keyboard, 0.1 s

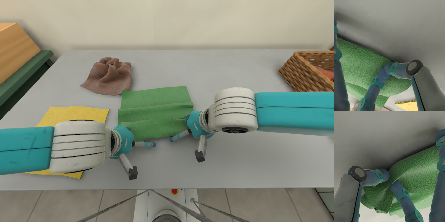R 83 378 194, -18 93 31, -48 -36 80, 4, tips 0 -9 120, 76 0 121, 0 8 119, -80 0 120. L -126 380 150, 4 92 39, -15 39 -91, 0, tips 0 1 119, 84 0 118, 0 -6 119, -83 0 119. Base. Head 0 54. Camera 395, 0 81 58, 100 0 0

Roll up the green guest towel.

R> x4 ring 0 0 -1
